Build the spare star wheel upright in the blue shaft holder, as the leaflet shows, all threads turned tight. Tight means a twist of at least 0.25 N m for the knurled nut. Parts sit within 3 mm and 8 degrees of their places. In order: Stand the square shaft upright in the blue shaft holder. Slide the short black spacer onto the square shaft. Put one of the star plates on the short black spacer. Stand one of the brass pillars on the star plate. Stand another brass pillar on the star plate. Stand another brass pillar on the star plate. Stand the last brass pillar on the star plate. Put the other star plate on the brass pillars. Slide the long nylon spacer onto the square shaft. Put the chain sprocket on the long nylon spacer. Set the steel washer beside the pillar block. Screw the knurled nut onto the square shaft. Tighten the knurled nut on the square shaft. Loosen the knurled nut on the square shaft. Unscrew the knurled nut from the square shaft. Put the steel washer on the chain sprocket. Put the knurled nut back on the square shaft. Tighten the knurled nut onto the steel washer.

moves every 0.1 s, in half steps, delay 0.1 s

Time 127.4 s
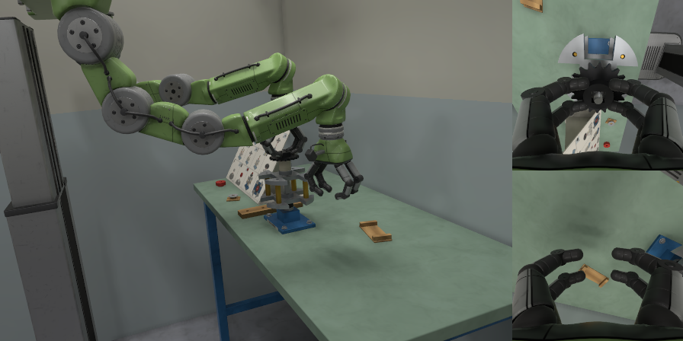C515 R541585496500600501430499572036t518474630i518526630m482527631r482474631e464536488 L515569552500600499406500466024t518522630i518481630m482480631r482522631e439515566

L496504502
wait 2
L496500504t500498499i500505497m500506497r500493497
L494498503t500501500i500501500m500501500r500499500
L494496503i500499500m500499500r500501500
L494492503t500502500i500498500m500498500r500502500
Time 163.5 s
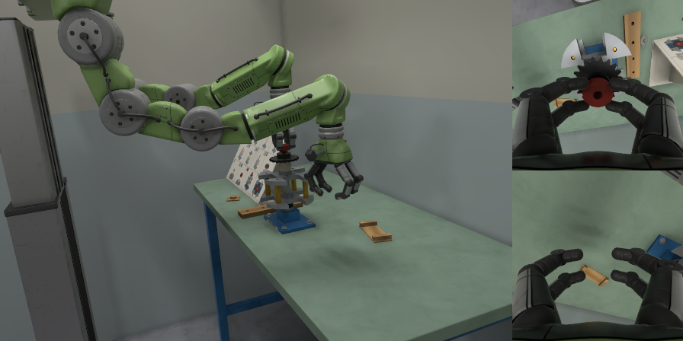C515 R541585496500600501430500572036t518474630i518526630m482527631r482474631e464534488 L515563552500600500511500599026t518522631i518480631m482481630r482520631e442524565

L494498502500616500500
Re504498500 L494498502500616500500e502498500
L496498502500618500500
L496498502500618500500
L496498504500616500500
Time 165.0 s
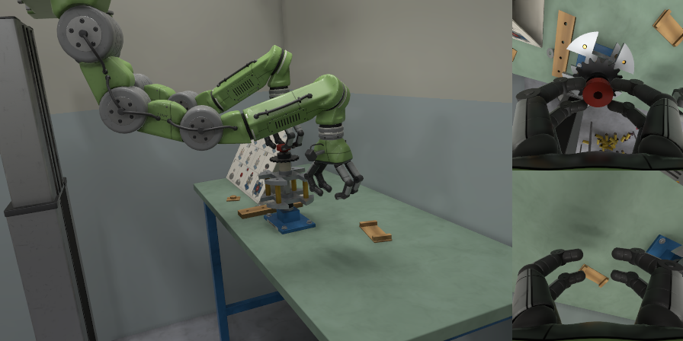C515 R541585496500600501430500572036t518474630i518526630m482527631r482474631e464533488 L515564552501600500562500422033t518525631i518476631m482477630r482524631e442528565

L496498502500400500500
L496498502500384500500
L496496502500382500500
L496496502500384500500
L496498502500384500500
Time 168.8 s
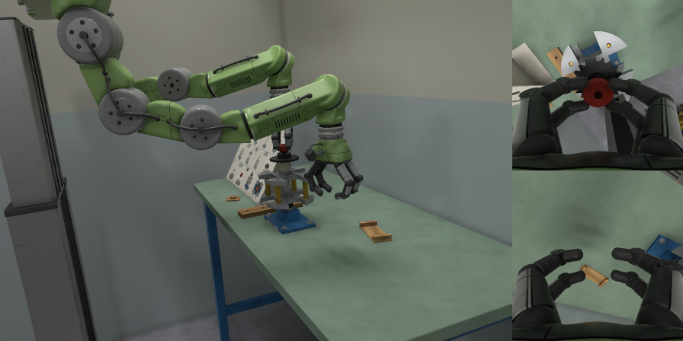C515 R541584496500600501430500572036t518474630i518526630m482527631r482474631e464533488 L515564552500600499476499403026t518521630i518480631m482481630r482520631e439511566

L496498500500616500500t500494497i500512494m500510495r500488494
L496498500500618500500
L496498500498618500500
L496498500498618500500
L496498500500618500500
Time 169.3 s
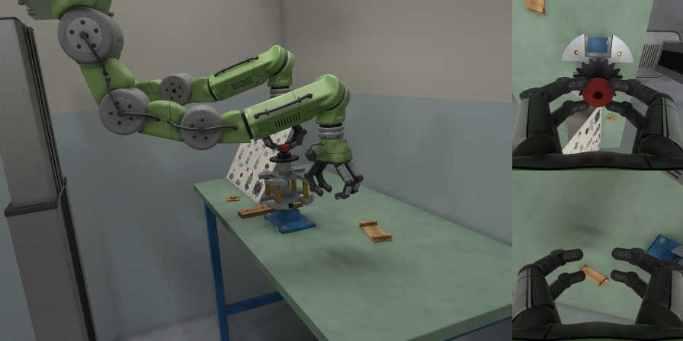C515 R541585496500600501430500572036t518474630i518526630m482527631r482474631e464533488 L515564552499600499401499489026t518521630i518480631m482481630r482520631e440516565

L496498500500618500500
L496498500500618500500
L496498500500618500500
L494498500500618500500
L494498502500618500500
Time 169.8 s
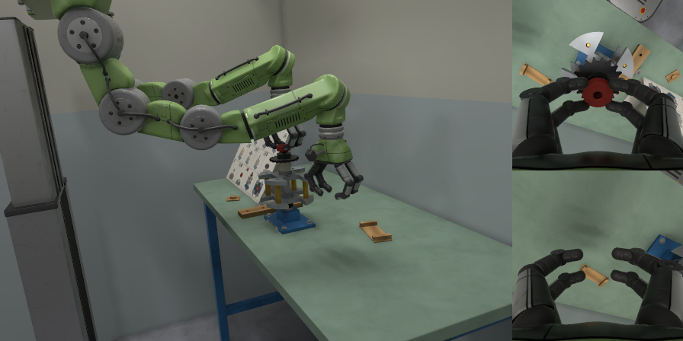C515 R541585496500600501430500572036t518474630i518526630m482527631r482474631e464533488 L515564552499600500447499585025t518521630i518480631m482481630r482520631e441520565

L494498502500616500500
L496498502500616500500
L496498502500616500500
L496498502500618500500
L494498502500618500500e504504500
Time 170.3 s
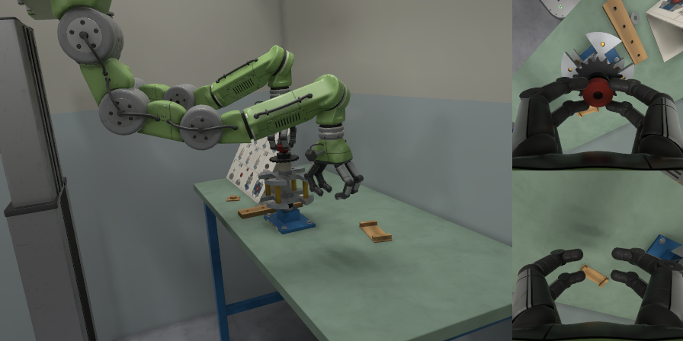C515 R541585496500600501430499572036t518474630i518526630m482527631r482474631e464533488 L515564552500600501542499591025t518521630i518480631m482481630r482520631e441523565

L494498502500618500500
L494498502500618500500e504502502
L496498502500618500500
L496498504500618500500e504500500
Re506506500 L496498504500616500500t500496498i500508496m500506497r500492496e502496502
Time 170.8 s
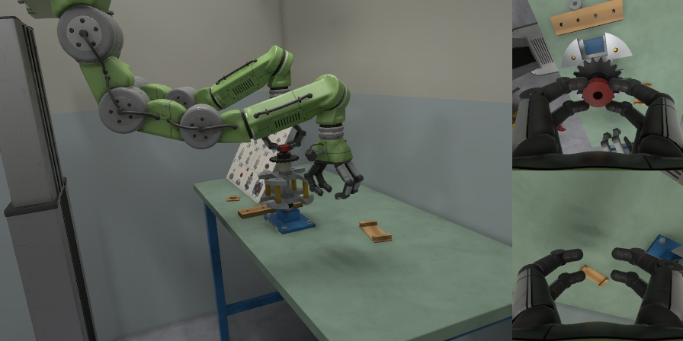C515 R541584496500600501430499572036t518474630i518526630m482527631r482474631e464533488 L515564552500600501600500501025t518521630i518480631m482481630r482520631e441525565

L496498502500616500500t500499499i500502499m500502499r500498499
L496498502500602500500t500501500i500499500m500499500r500501500
L496498502500558500500t500502500i500498500m500498500r500502500
L496496502500518500500t500503500i500497500m500497500r500503500
Lt500503500i500497500m500497500
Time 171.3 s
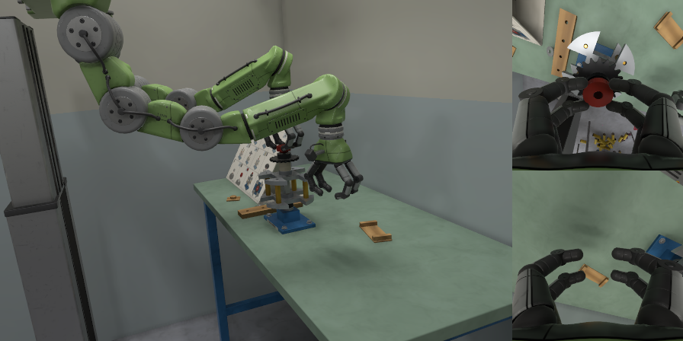C515 R541584496500600501430500572036t518474630i518526630m482527631r482474631e464534488 L514564552500600500561500421028t518523630i518478631m482480630r482521631e442526565

Lr500502500
L496498502500486500500t500500501m500498500r500502500
L496498502500440498500
L496500502500400498500
L496498502498386500500m500499500
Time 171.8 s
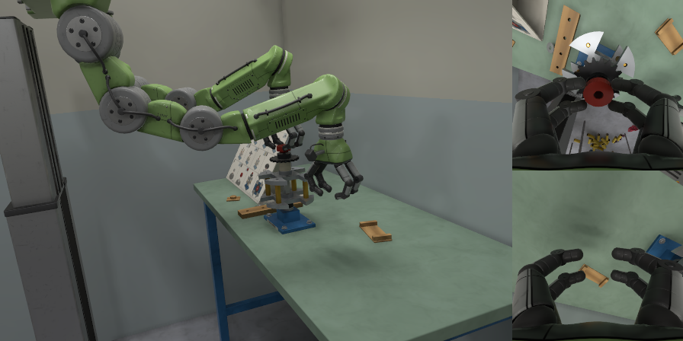C515 R541585496500600501430499572036t518474630i518526630m482527631r482474631e464533488 L514564552501600501582499443033t518525631i518476631m482477630r482524631e441525565

L496498502498384500500
L496498502500382500500e502488500
L498498500500382500500
L498498500500384500500
L496498502500384500500
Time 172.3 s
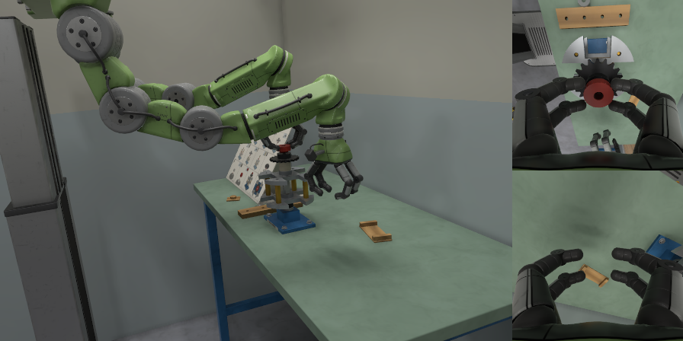C515 R541585496500600501430499572036t518474630i518526630m482527631r482474631e464534488 L514564552500600501588499548032t518524631i518476631m482476630r482524631e440520565

L496498502500382500500
L496498500500382500500
L496498500500382500500
L498498502500384500500e502482502
L498498502500384500500
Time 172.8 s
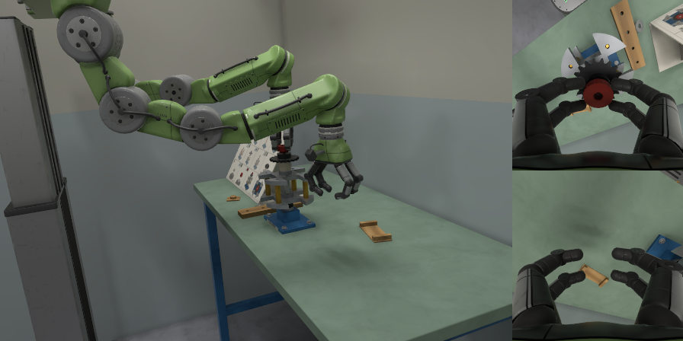C515 R541584496500600501430500572036t518474630i518526630m482527631r482474631e464533488 L514564552499600501495499600032t518524631i518476631m482476630r482524631e439514565

L498498502500384500500
L496498502500384500500
L496498502500382498500
L496498502500384498500e500492502
L498498502498384500500e502500502
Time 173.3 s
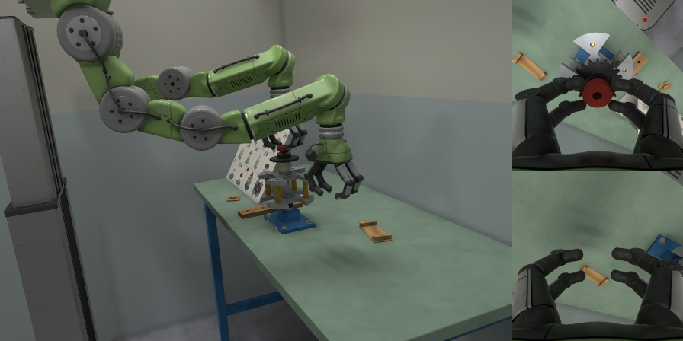C515 R541585496500600501430499572036t518474630i518526630m482527631r482474631e464533488 L515564552499600500413499550032t518524631i518476631m482476630r482524631e439509565

L498498502498382500500e502502502
L498498502500382500500e502502500
L496500502500384500500e502502500
L496498502500384500500e500500500
L496498502500382500500e502500500
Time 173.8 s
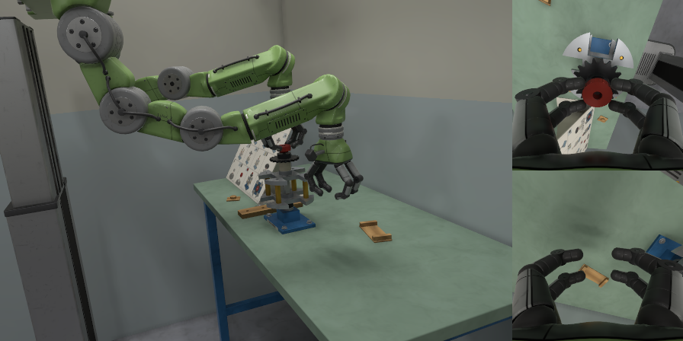C515 R541585496500600501430499572036t518474630i518526630m482527631r482474631e464534488 L515564552500600499417499444032t518524631i518476631m482476630r482524631e439509566

L496498502500382500500t500496500i500504500m500504500r500496500e500500500
L496498502500384498500t500495500i500505500m500505500r500495500
L498498502500398498500t500495500i500505500r500495500e502494500
L498498502500442500500t500502499i500501499m500505500r500495499
Lt500502499m500499500r500495499
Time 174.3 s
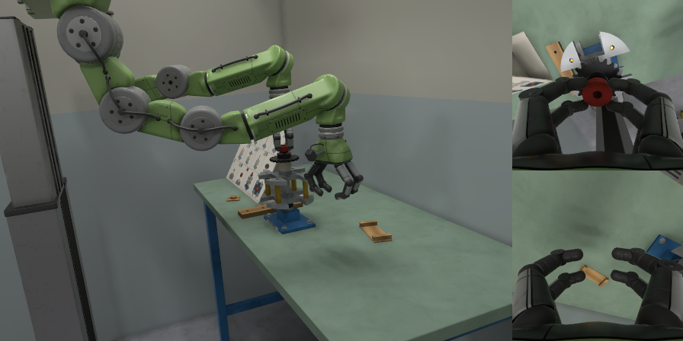C515 R541585496500600501430500572036t518474630i518526630m482527631r482474631e464534488 L515564552501600499509499400025t518521631i518479631m482480631r482520631e438509566

L496498502500498500500t500500499i500504499m500503499r500497499
Lt500496498i500508497m500506497r500494497
Lt500494498i500511496m500509496r500491496
Lt500496498i500509496m500507497r500492496
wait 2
L496498502500514500500
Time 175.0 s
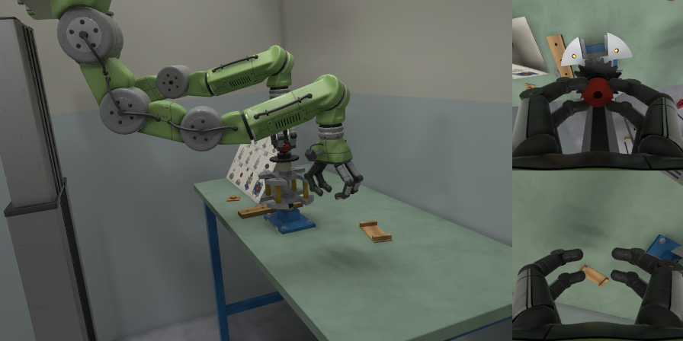C515 R541585496500600501430500572036t518474630i518526630m482527631r482474631e464534488 L515564552500600500517499401025t518521630i518480631m482481630r482519631e438508566

L496498502500560500500
L496498502500600500500
L496498500500616500500t500495498m500508496r500491495
L498498500500618500500i500510495m500509496r500490495
L496498500500616500500t500494497i500512494m500510495r500489494
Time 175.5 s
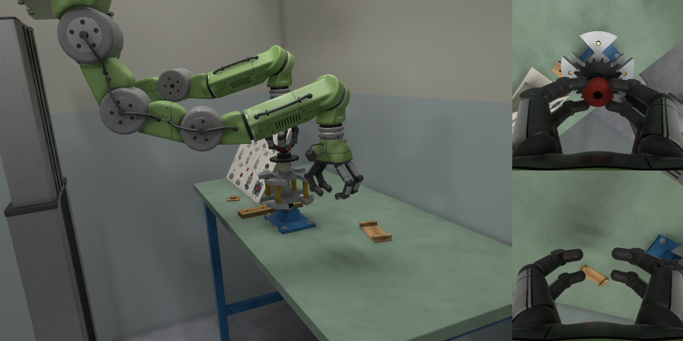C515 R541585496500600501430500572036t518474630i518526630m482527631r482474631e464534488 L515564552500600500437500422025t518521630i518480631m482481630r482519631e439512565

L496498500498618500500
L496498500498618500500
L496498500500616500500
L496498500500616500500
L496498500500618500500
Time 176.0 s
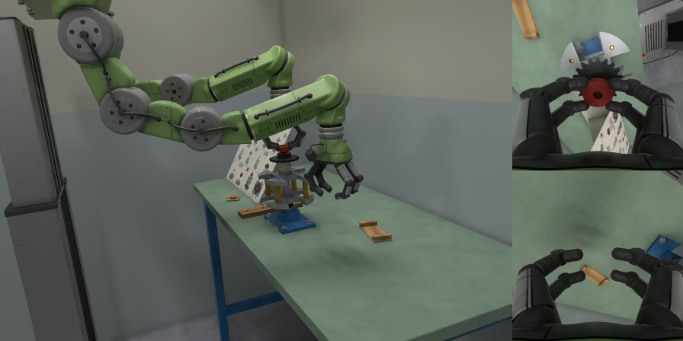C515 R541585496500600501430500572036t518474630i518526630m482527631r482474631e464534488 L515564552499600499403499523025t518521630i518480631m482481630r482519631e440516565

L496498500500618500500
L494498500500616500500
L494498502500618500500
L496498500500618500500
L496498502500616500500
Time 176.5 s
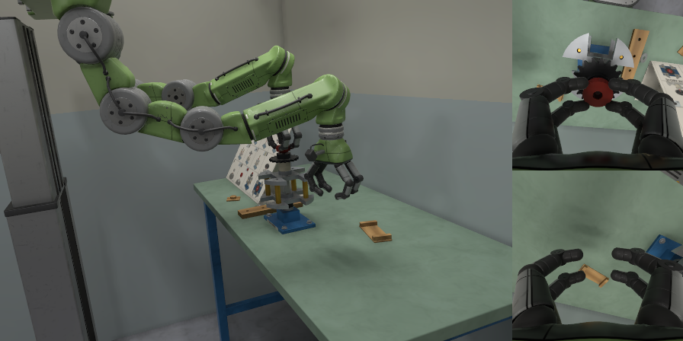C515 R541585496500600501430499572036t518474630i518526630m482527631r482474631e464534488 L515564552499600500467500594025t518521630i518480631m482481630r482519631e440519565

L494498502500618500500
L494498502500618500500
L496498502500616500500
L496498502500618500500
L494498502500618500500
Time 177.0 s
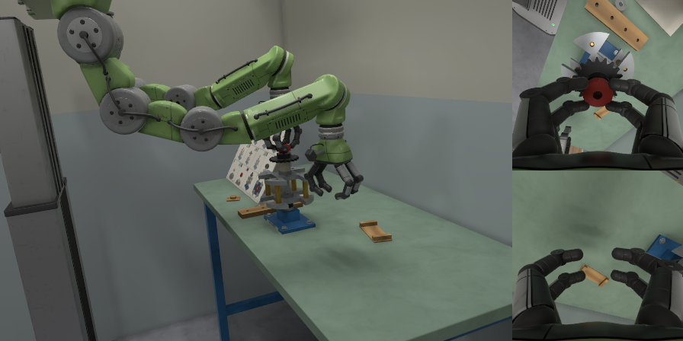C515 R541585496500600501430499572036t518474630i518526630m482527631r482474631e464534488 L515564552500600501578500563025t518521630i518480631m482481630r482519631e441524565

L496498502500618500500e502502500
L496498502500618500500
L496498504500616500500e504502502
L496498504500616500500
L496498502500618500500
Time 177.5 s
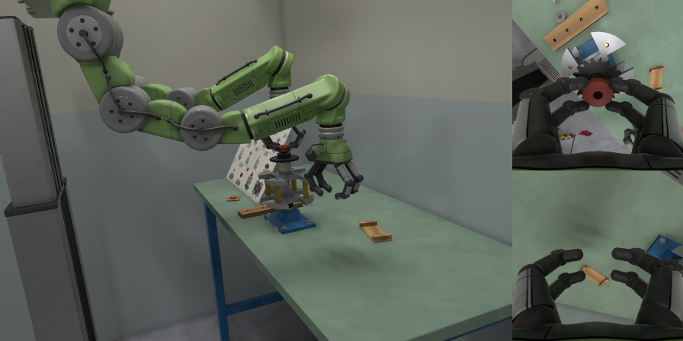C515 R541584496500600501430500572036t518474630i518526630m482527631r482474631e464533488 L515564552500600501591500458025t518521630i518480631m482481630r482520631e442526565

L496498502498602500500
L496498502498558500500
hold
Lt500495498i500509496m500508496r500491496
L496498502500500500500t500496499m500507497r500492497
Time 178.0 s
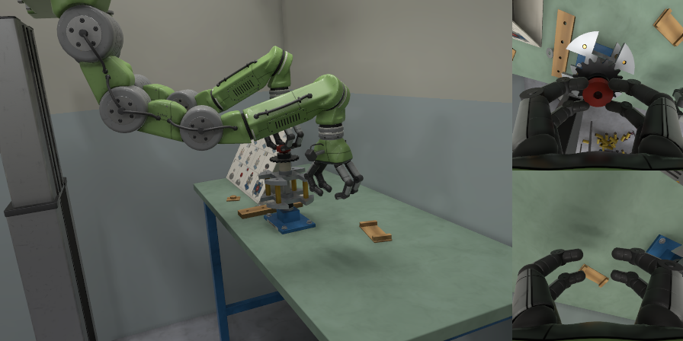C515 R541585496500600501430500572036t518474630i518526630m482527631r482474631e464533488 L515564552501600500561499421025t518521630i518480631m482481630r482520631e442527565

hold
Lr500492496
Lt500497499i500506498m500504498r500495498
Lt500499500i500501500m500501500r500499500
L496498502500502500500t500501500i500499500m500499500r500501500
L496498502500500500500t500502500i500498500m500498500r500502500
L496498502500484500500t500503500i500497500m500497500r500502500
L496498502500444500500t500503500i500497500m500497500r500503500
L496498502500408500500t500501500
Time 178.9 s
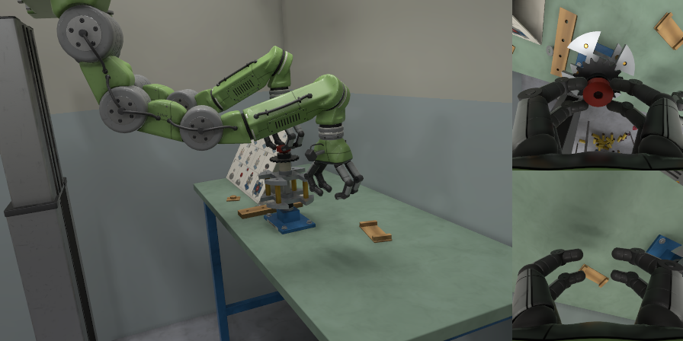C515 R541585496500600501430500572036t518474630i518526630m482527631r482474631e464533488 L515564552500600500574500433031t518524630i518477631m482478631r482522631e442526565

L496498502500392500500r500502500
L496498500500390498500m500498500
L496498500500392500500
L496496502500390500500
L496498502500390500500
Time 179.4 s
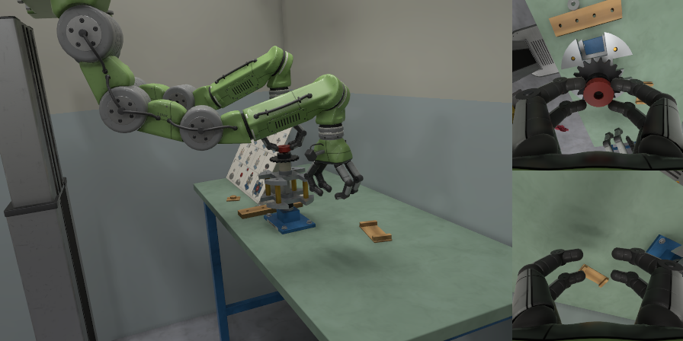C515 R541584496500600501430499572036t518474630i518526630m482527631r482474631e464533488 L514564552500600501595499530032t518524630i518476631m482476631r482524631e440522565

L496498500500392500500
L496498500500392500500
L498498502500390500500t500495501i500504500m500504500r500495500
L498498502500390500500i500505500m500505500r500499500e504486500
L498498502500404500500t500495500i500505500m500505500r500500499
